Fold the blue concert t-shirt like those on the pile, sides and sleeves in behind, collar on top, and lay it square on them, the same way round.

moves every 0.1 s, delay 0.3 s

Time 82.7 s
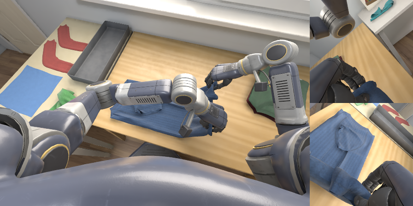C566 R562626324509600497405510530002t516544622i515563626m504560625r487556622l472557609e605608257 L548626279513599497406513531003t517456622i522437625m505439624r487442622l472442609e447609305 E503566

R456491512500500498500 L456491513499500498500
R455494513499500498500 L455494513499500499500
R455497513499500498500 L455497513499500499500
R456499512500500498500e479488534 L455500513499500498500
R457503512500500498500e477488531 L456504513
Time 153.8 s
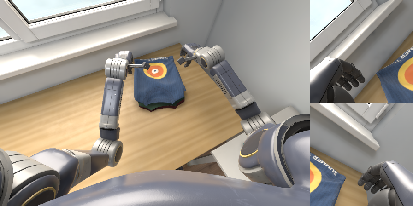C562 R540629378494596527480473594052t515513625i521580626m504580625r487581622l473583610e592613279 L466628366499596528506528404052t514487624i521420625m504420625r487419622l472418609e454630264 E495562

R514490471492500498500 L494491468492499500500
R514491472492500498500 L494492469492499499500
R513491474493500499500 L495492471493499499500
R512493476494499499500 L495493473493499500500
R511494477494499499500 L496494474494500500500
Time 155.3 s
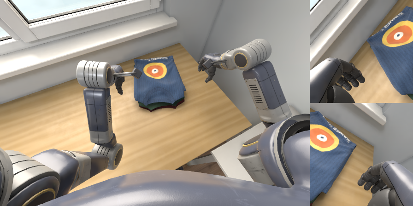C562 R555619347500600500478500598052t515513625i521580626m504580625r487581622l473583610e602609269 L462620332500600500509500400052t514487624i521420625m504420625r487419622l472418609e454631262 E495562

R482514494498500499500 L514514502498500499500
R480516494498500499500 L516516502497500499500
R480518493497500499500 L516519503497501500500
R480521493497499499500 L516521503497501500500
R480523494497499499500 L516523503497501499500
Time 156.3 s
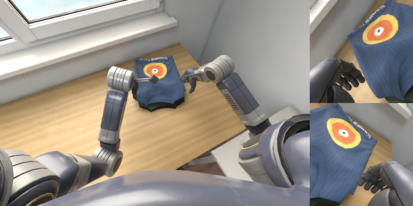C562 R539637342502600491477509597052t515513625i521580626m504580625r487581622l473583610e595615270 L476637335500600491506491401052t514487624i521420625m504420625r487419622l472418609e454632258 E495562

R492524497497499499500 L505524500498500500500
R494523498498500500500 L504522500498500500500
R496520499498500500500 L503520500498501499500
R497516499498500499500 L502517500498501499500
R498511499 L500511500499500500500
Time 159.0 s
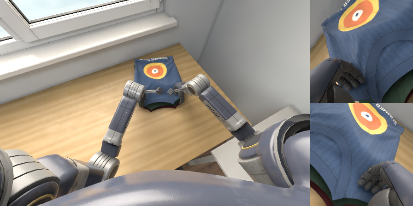C562 R532662342504599485477516596052t515513625i521580625m504580625r487581621l473583610e588622267 L481662337501599484505484401052t514486624i521420625m504420625r488419622l472418609e451634252 E495562

R504502499 L502503498m500498501
R504502499 L503503498
R504502500r500499500 L504503498i501498500
R505502500 L505503498
R506502500m499502501 L505503498
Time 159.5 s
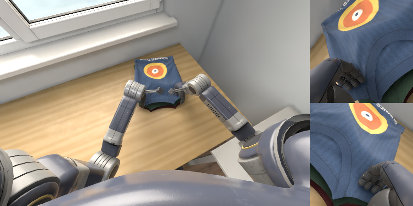C562 R533662341504599484477517596053t515513625i521581625m505581625r487581621l473583610e589621267 L482662337501599484505484401052t514486624i521419625m504419626r488419622l472418609e451634253 E495562

R506502499i500501501 L504503497m501499500
R506502499 L504503497i501499500
R505503500 L505503498
R505503500i500499500m499501500 L505503498i501500500
R506503500 L505502497
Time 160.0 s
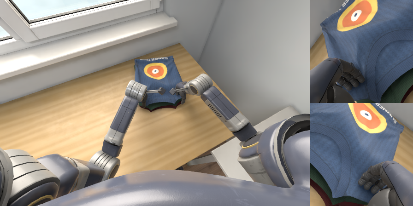C562 R535662341504599484476517596053t515513625i521582626m504581626r488581621l473583610e589621266 L483662336501599484506484401053t514486624i521418625m504419626r488419622l472418609e452634253 E495562

R506503499 L505502497i501500500
R506503499i499500499m499501500 Li501501500m500500501
R505502499 L504502498i501501501
R505502499 L505502498
Lm500500499
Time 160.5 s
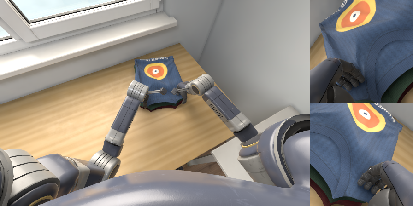C562 R536662341504599484476516596053t515513625i522581626m504581625r488581621l473583610e590621265 L485662336501599484506484402053t514486624i521419625m504419625r488419622l472418609e452634253 E495562

R503502499
Rm499500501 Li501500500
hold
Ri500499501
Lm500500501
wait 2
Rm500501500 Li501500499
Ri499500499
R502502499
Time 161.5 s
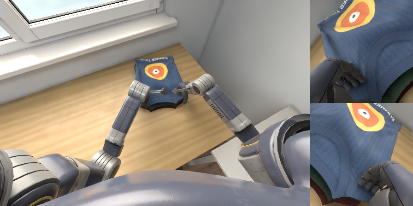C562 R537662341504599484476516596052t515513625i521580626m504581625r488581621l473583610e590621264 L486662336501599483505483402052t514486624i521420625m504420626r488419622l472418609e452633253 E495562

R502498499 L501498498
R502493499m500500501 L501493497i500500501
R501487499 L500488498
R500483499i501500501m500499500 L500484499
R499483499 L499483499i499500500
R498485499t500499500i501502500m500501499r500502500l500502500e505494508 L499485499t501502500i499499500m500499500r500499500l500498500
R499487499501500500500 L499487499501500500500i499498500r500498500
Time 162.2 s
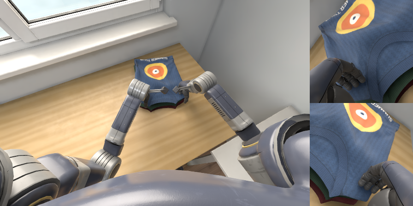C562 R538659341504598483477517596052t515513625i520580625m504581626r488581621l473583610e590620265 L486659335501598483505483402052t514486624i522420626m504419626r488419622l472418609e452633253 E495562

R501487498 L498488498502500500500i500499500
R502486498502500501500t500497500i500503500m500503500r500503500l500503500 L497486497502500500500t500503500i500497500m500497500r500497500l500497500
R502484498503500501500t500498500i500501500m500502500r500501500l500501500 L495484497503499500500t500501500i500499500m500499500r500499500l500499500
R504483498503500501500t500495500i500504500m500505500r500505500l501502500 L493483497504499500500t500505500i500495500m500495500r500495500l501498500
R505482498503500501500t500498500i500501500m500501500r500501500l500501500 L492483496504500501500t500501500i500499500m500499500r500499500l500499500
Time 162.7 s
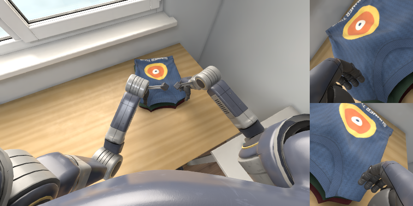C562 R538651341504599484477516596054t515512625i521582625m504582625r487582621l472585610e592618268 L486651334501599484505484401054t515488624i521418626m504418626r488417622l472415609e453633255 E495562

R506481498503500500500t500493500i500506500m500506500r500506500l500505499 L491481495503500501500t500507500i500493500m500493500r500494500l500496499
R507481499503501500500t500498500i500502500m500501500r500501500l500502500 L489480494504500500500t500502500i500499500m500499500r500499500l500498500
R508480499504501501500t500492500i500508500m500508500r500507500l500507498 L487481494504499500500t500508500i500492500m500492500r500492500l500493498
R509480499504500501500t500498500i500502500m500502500r500502500l500502499e508494497 L485481494504499500500t500502500i500498500m500498500r500498500l500498499
R510481499504500501500t500492500i500508500m500508500r500508500l500507497e509493497 L483481494505499500500t500508500i500492500m500492500r500492500l500493497
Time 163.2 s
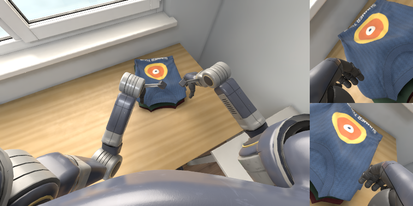C562 R541641341503599490477510597066t515506625i521587625m504587625r487588621l472590609e594617266 L482641333500600491506491401065t515493624i521413626m504413626r488412622l472411609e453633255 E495562

R512482500504500501500t500498500i500502500m500502500r500503500l500503499 L482482493505500501500t500503500i500498500m500498500r500498500l500498499
R513483500504500501500t500492500i500508500m500508500r500508500l500507497 L480483493504500501500t500508500i500492500m500492500r500492500l500493497
R513483500503500501500t500498500i500502500m500503500r500503500l499504498 L479484493504499500500t500503500i500497500m500497500r500497500l499496498
R514485500503500501500t500493499i499504500m500508500r500507500l499507497 L479486493504499500500t500507499i500493499m500492499r500492500l499493497
R514487500503500500500t500497500i500503500m500503500r500503500l499504498 L479487493504500501500t500503500i500498500m500497500r500497500l499494497
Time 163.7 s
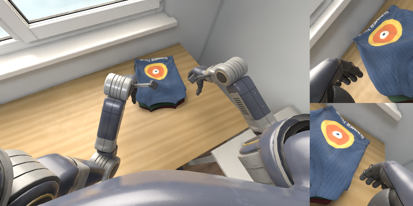C562 R547631341501600498477502597080t515499625i521594625m504594625r487595622l473595607e598614264 L473631330500600500507500400080t515501624i521406626m504406626r488405622l473407608e451633253 E495562

R513488501503501500500t500493499i500505500m500506500r500506500l499507497 L479488493503500501500t500506499i500494499m500494500r500494500l500493497
R513489501503501501500t500499500i500502500m501501500r500501500l500503498 L480489494503500500500t500501500i500499500m500499500r500499500l500497498
R512490501503500501500t500496499i500504499m501505500r500505500l500506497 L482491495503499500500t500504499i500496499m500495500r500495500l499495497
R510491500503500500500 L484492495503499500500
R507494500m500503500 L489495496
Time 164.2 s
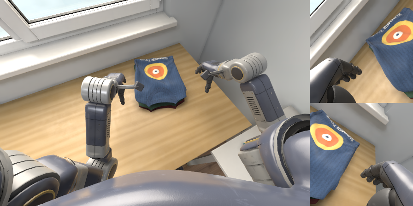C562 R554624342499600504478496597096t515491624i521602625m503602625r487603622l472600605e601613261 L462624328499600507508507401096t515509624i521397625m504397626r488397622l473400605e449634251 E495562

L495498498
hold
R499500499
hold
hold
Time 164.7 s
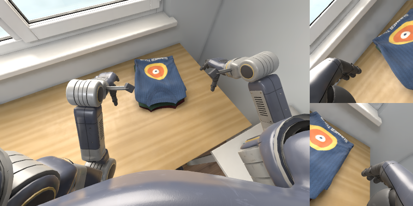C562 R559621343499600507478493597096t515488623i521605624m504606625r487607622l472604602e602612258 L456621326499599510508510401096t515512623i521396625m504394626r488393622l472396602e448634250 E495562

hold
hold
hold
hold
hold
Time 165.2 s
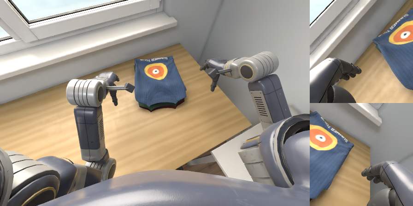C562 R559621343499600507478493597096t515488623i521605624m504606625r487607622l472604602e602612258 L456621326499599510509510401096t515512623i521396625m504394626r488393622l472396602e448634250 E495562

hold
hold
hold
hold
hold
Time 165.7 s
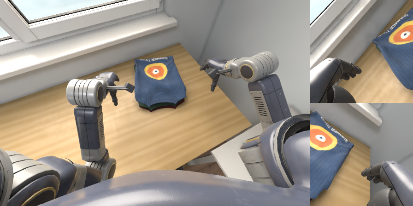C562 R559621343499600507478493597096t515488623i521605624m504606625r487607622l472604602e602612258 L456621326499599510509510401096t515512623i521396625m504394626r488393622l472396602e448634250 E495562

done
